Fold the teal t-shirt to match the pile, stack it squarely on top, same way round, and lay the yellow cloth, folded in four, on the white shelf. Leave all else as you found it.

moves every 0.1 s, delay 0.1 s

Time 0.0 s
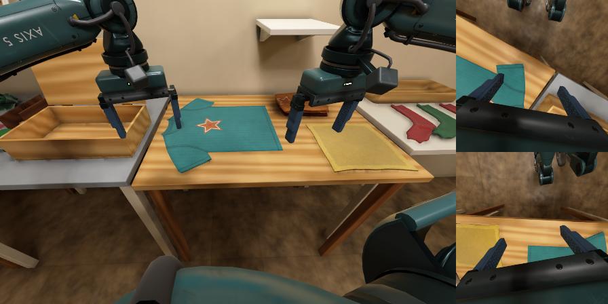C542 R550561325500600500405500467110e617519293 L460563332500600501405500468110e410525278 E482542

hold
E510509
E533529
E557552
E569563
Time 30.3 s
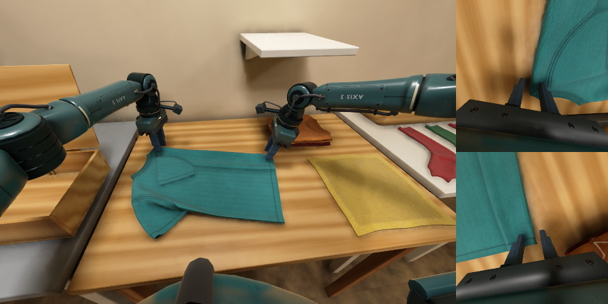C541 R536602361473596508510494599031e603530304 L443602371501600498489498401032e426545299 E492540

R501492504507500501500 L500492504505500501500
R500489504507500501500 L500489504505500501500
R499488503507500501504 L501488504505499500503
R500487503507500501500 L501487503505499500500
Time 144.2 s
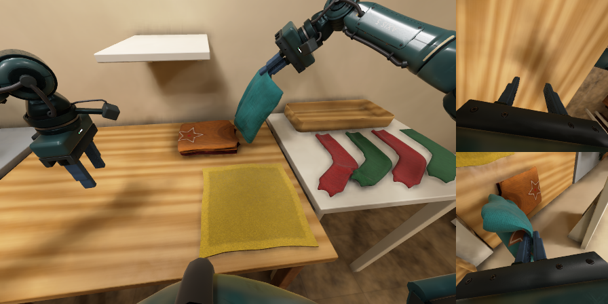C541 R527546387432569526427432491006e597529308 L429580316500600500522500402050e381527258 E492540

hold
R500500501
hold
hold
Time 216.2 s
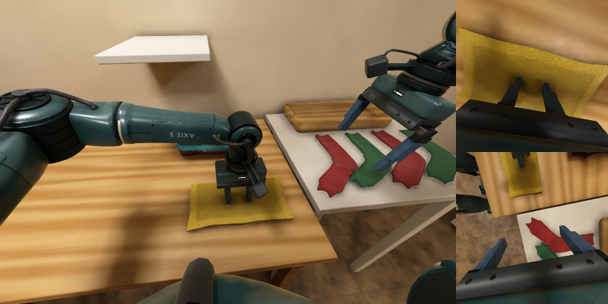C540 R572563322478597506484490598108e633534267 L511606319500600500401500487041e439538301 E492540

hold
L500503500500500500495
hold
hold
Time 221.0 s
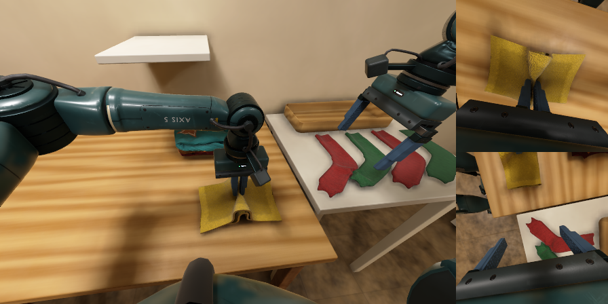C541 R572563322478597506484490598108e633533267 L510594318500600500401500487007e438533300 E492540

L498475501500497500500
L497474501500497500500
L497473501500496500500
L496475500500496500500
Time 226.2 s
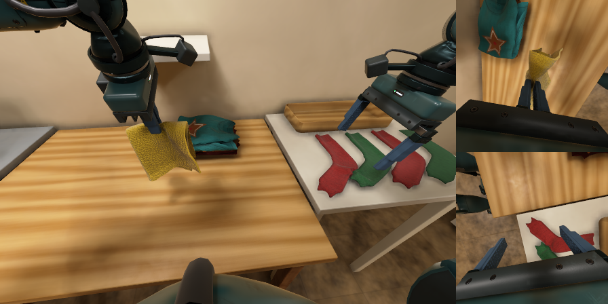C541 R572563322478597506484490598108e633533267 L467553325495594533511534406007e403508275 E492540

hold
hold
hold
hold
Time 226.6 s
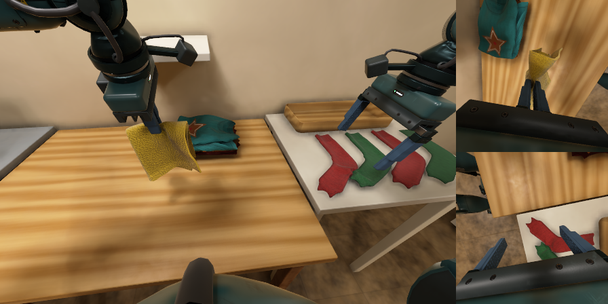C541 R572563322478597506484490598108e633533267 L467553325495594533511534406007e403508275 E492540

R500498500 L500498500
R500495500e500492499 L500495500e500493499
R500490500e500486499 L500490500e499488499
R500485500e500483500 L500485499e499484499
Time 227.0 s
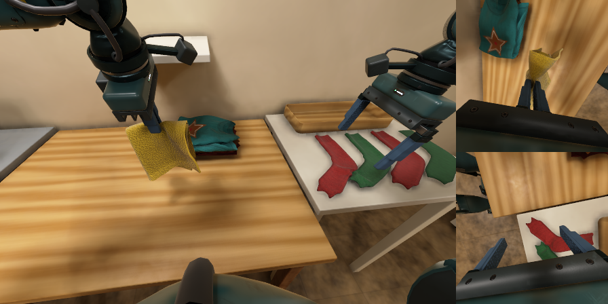C541 R572563322478597506485490598108e633533266 L467553325495594533511534407007e403508274 E492540

R500481500e500481500 L500481500e499482499
R500477500e499479501 L500477500e500479499
R500474500e499478501 L500474500e500478499
R500477500e500479501 L500477500e500479500
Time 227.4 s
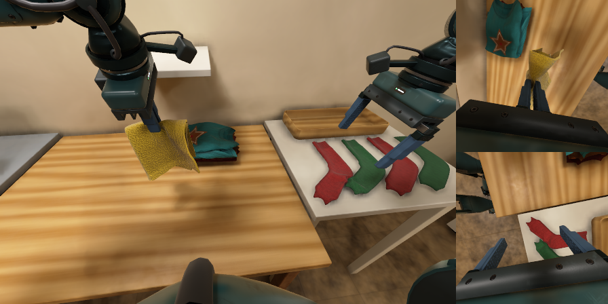C541 R572561322479597506484490598108e633532267 L467552325495594533512534406007e403507274 E492540

R500479500e500479500 L500479500501499500500e500479500
R500480500e500479500 L500480500e500479500
R500479499e500479500 L500479500e500479500
R500480500e500480500 L500480500e500479500
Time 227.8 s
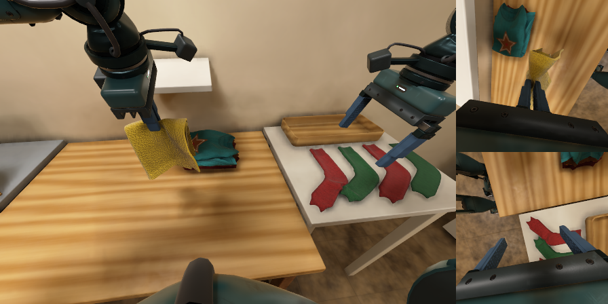C541 R572561322478597506484490598108e633532267 L467552325495594534512534407007e403507274 E492540

R500480500e500480500 L500480500e500479500
R500479500e500479500 L500478500e500479500
R500480500e500479500 L500479500e500479500
R500479500e500479500 L500479500e500479500
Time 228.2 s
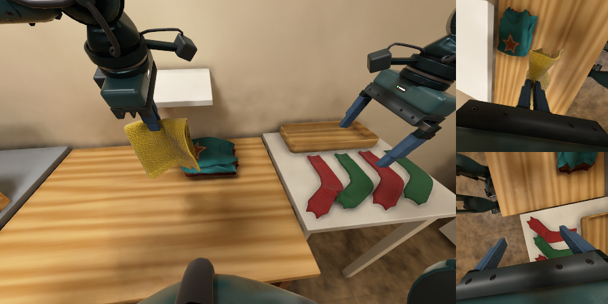C540 R572561322478597506485490598108e633533267 L467552325495594534512534407007e403508274 E492540

R500480500e500479500 L500480500e500479500
R500480500e500479500 L500479500e500479500
R500479500e500479500 L500479500e500479500
R500478500e500479500 L500479500e500479500
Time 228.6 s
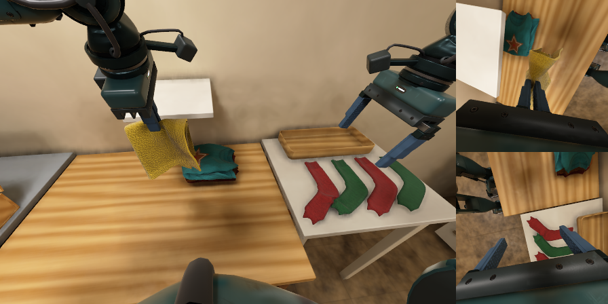C541 R572561322478597506484490598108e633532267 L467552325495594534512534407007e403507274 E492540

R500479500e500479500 L500479500e500479500
R500480500e500479500 L500480500e500479500
R500480500e500479500 L500479501e500479500
R500480500e500479500 L500480500e500479500
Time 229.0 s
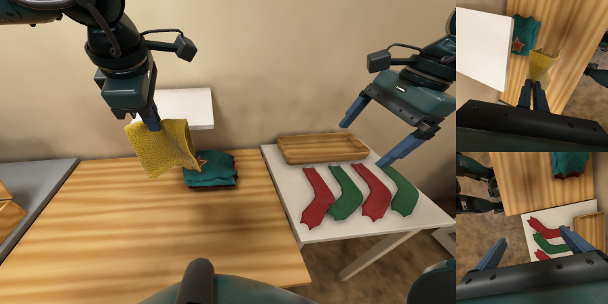C541 R572561322479597506484490598108e633532267 L467552325495594534512534407007e403507274 E492540

R500478500e500479500 L500478500e500478499
R500479500e500480500 L500479500e500479499
R500481500e500481500 L500480500e500481500
R500484500e500482500 L500484500e499482500
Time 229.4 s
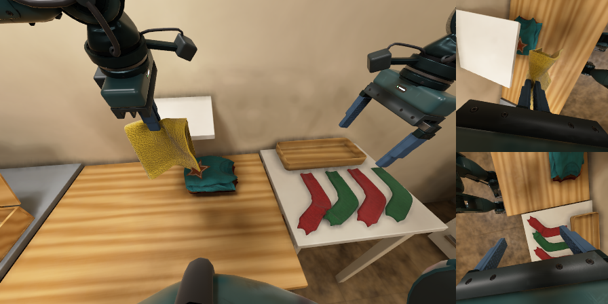C540 R572561322478597506485490598108e633532267 L467552325495594534512534407007e403507274 E492540

R500487500e501483499 L500488500e499483501
R500492500e501489499 L500492500e499489501
Le499495500
hold
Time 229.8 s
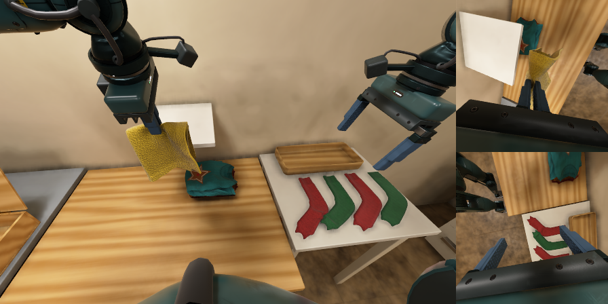C540 R572563322478597506484490598108e633533266 L467554325495594534512534407007e403508275 E492540

hold
hold
hold
hold
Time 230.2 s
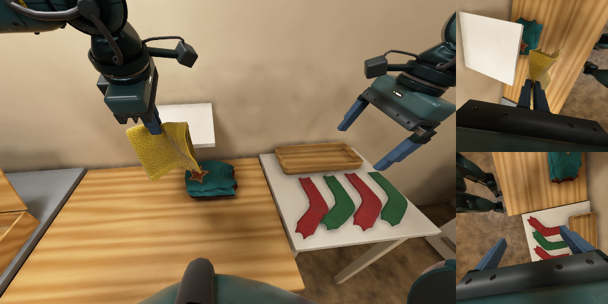C541 R572563322478597506484490598108e633533266 L467554325495594534512534407007e403508275 E492540

L498497507
L497494514502500500500
L496491521503500500500
L495489527504500500500
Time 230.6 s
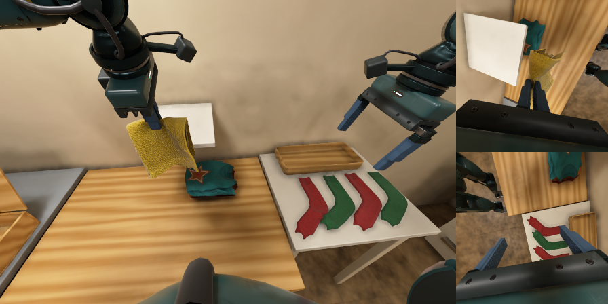C541 R572563322478597506485490598108e633533266 L466552330495593536512536407007e403508275 E492540

L495489530504500500500
L495491530504499500500
L495494530504499500500
L495497531505500500500
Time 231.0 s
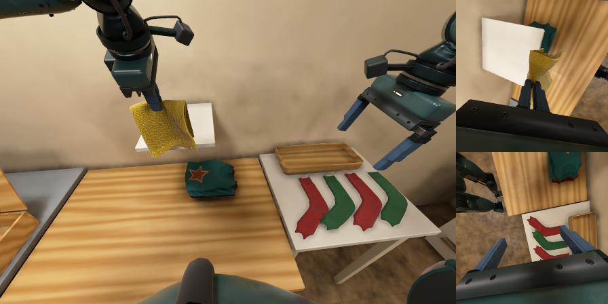C541 R572563322478597506485490598108e633533266 L464548343495591540512541409007e406509278 E492540

L495499531505500500500
L495499531505500500500
L496499532505500501500e510501507
L496499532505500501500
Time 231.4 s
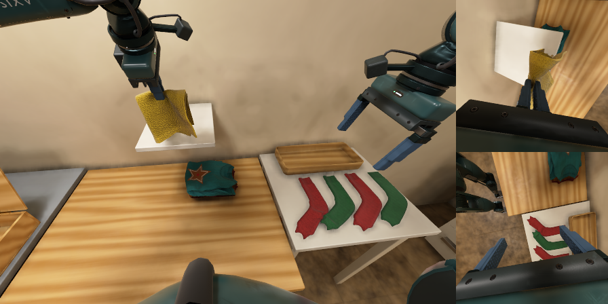C541 R572563322479597506484490598108e633533266 L462547357495589546511546412007e410511282 E492540

L496499532505500500500
L495500531505500500500
L495500531505500501500
L495499532505499501500
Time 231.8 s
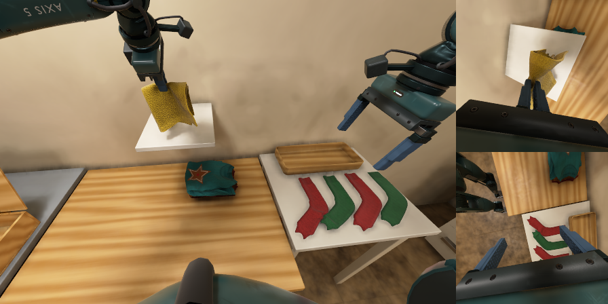C541 R572563322479597506484490598108e633533266 L459547370494585552511552415007e415513286 E492540

L497500532505500500500
L496500531505500500500
L496502531506500501500
L496503531506500501500
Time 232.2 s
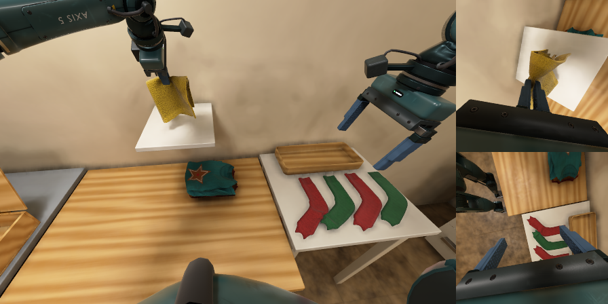C541 R572563322479597506484490598108e633533266 L457547384493582557511558419007e421516291 E492540

L496504531505500501500
L497505530505500500500
L497505528505500500500
L497504524505500501500
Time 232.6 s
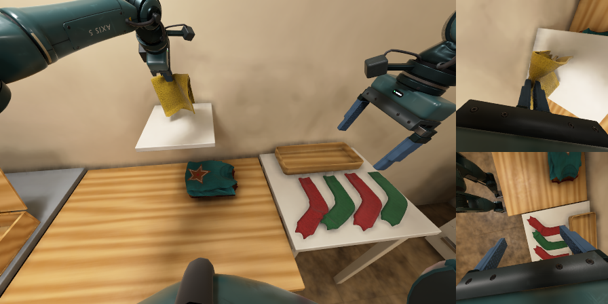C541 R572563322478597506484490598108e633533266 L455550397492578562510563423007e430521295 E492540

L498503518504500501500
L499502513
L499501507
hold
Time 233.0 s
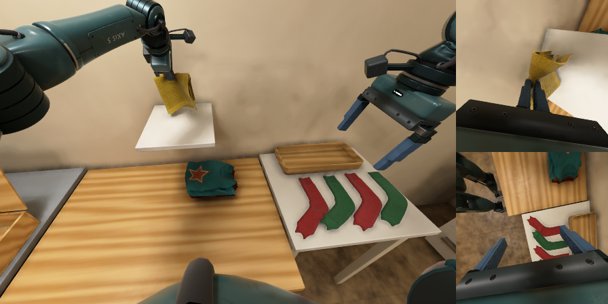C541 R572563322478597506484490598108e633533266 L455551403492576564510565424007e436524298 E492540

L500499500501500500500
hold
L500500500501500500500
hold
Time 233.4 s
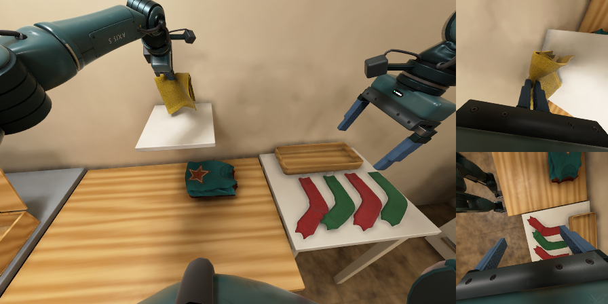C541 R572563322478597506484490598108e633533266 L455551403492576565510565425007e435524297 E492540

hold
hold
hold
hold
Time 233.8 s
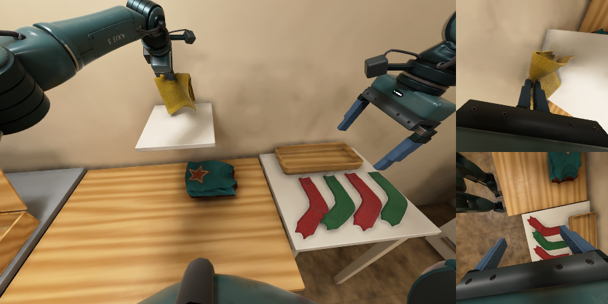C541 R572563322478597506484490598108e633533266 L455551403492576565510565425007e435524297 E492540

hold
hold
hold
hold
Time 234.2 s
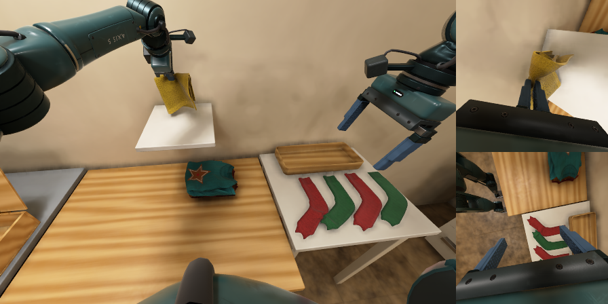C541 R572563322478597506484490598108e633533266 L455551403492576565510565425007e435524297 E492540

hold
hold
hold
hold
L500501498
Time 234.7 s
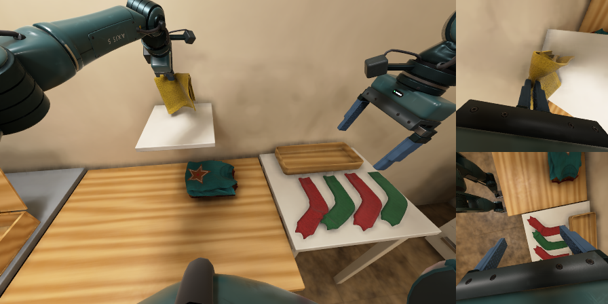C541 R572563322478597506484490598108e633533266 L455551403492576565510565425007e435524297 E492540

L500503496501500500500
L499504493502500500500
L500506491
L500505489502500501500
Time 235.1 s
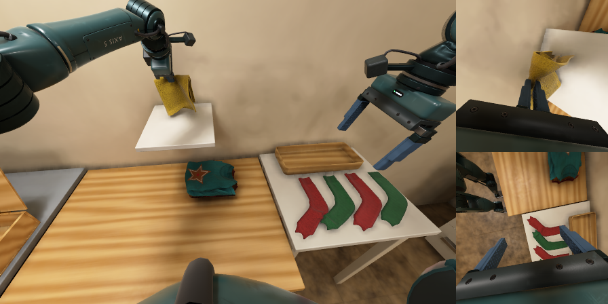C541 R572563322478597506484490598108e633533266 L455552400492575566510566426007e429523296 E492540

L501505489
L501505488501500500500
L501505488
L501504488501500500500
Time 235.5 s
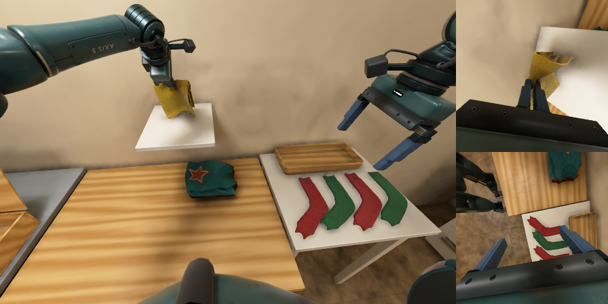C541 R572563322478597506484490598108e633533266 L455555395492574567509567427007e422522293 E492540

L501503488
L501504488501500500500
L500505488
L500505488501500500500e490494493
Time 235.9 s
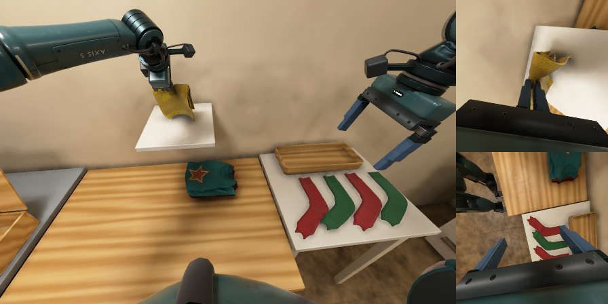C541 R572563322478597506484490598108e633533266 L456557390492573568509568427007e417521291 E492540

L501505488e491495494
L501505489501500500500
L501505491
L500503494501500500500
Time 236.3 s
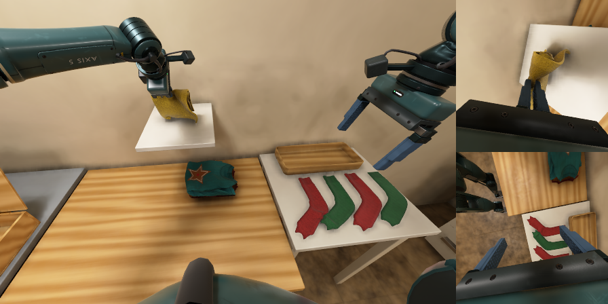C541 R572563322478597506484490598108e633533266 L456559385492572568509569428007e414520289 E492540

L501502496
L501501498
hold
hold
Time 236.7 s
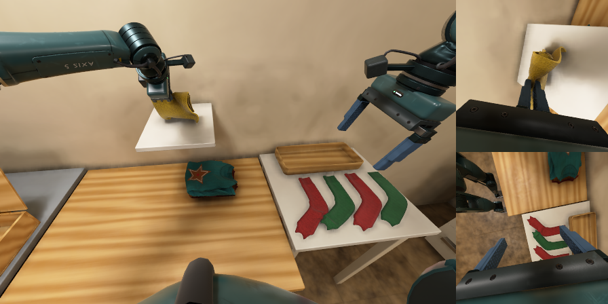C541 R572563322478597506484490598108e633533266 L456560384492572569509569428007e413520288 E492540

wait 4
L500496501501500500500
L500492501
L500487503502500501500
L500485504
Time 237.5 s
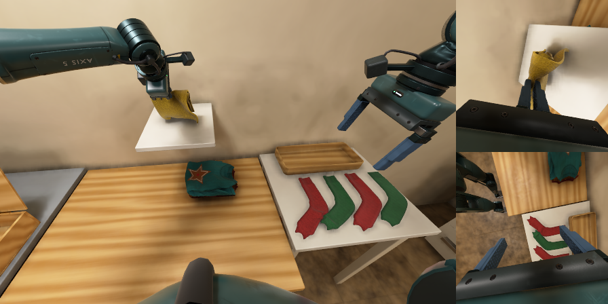C541 R572563322478597506484490598108e633533266 L456557384491571569509570429007e414519288 E492540

L499486506
L499489507502500500500
L499491509
L499493511502500500500
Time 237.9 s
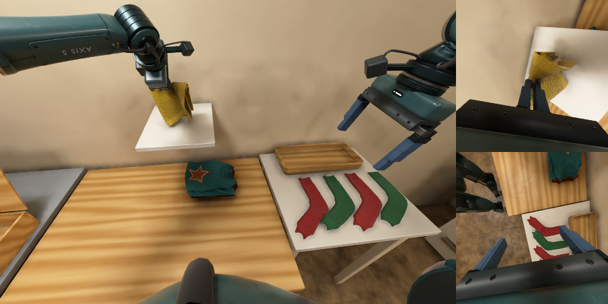C541 R572563322478597506484490598108e633533266 L456552387491570571509571430007e416518289 E492540

L499494514502500500500
L499495516502500501500
L499495516502500501500
L499497516502500500500
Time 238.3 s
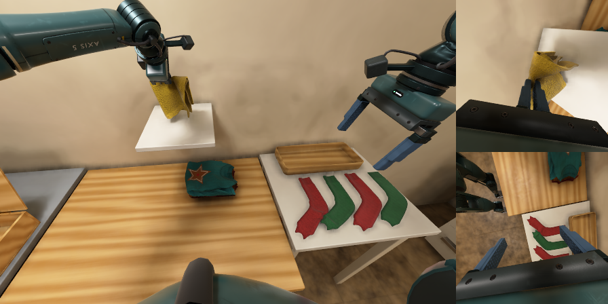C541 R572563322478597506484490598108e633533266 L455550393490569572508573432007e420519291 E492540

L498499516502500500500
L499500516502500500500
L499500516503500500500
L499501516
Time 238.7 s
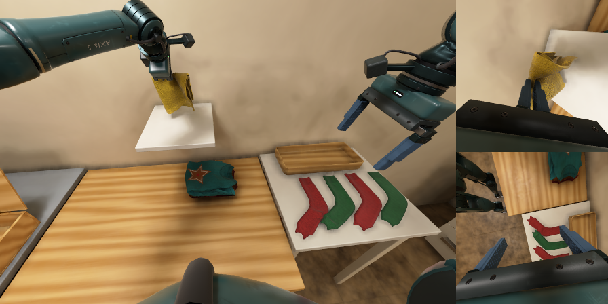C541 R572563322478597506484490598108e633533266 L455549400491567574508574434007e425521294 E492540

L499502516502500501500
L499503515502500500500
L499506512502500500500
L499508509503500500500
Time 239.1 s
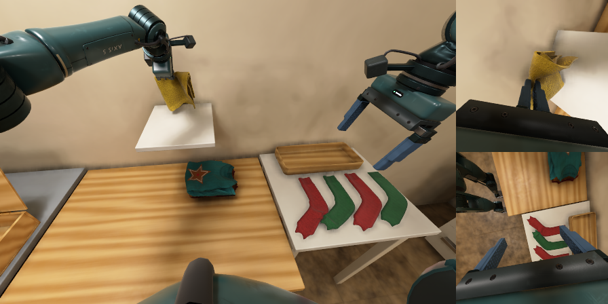C541 R572563322478597506484490598108e633533266 L454551407490566575508575435007e431525297 E492540

L499511505
L499513501
L500511497501500501500
L500508492
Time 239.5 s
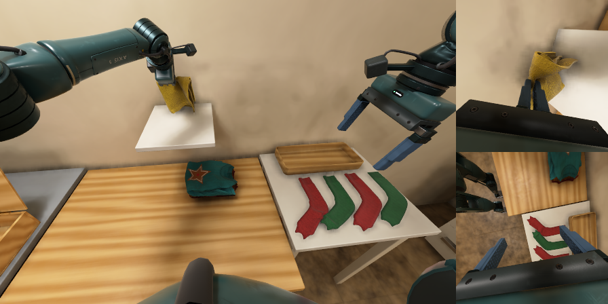C541 R572563322478597506484490598108e633533266 L454557407490564576507577436007e429527297 E492540

L501505487501500500500
L501503485
L501502485
L501501485
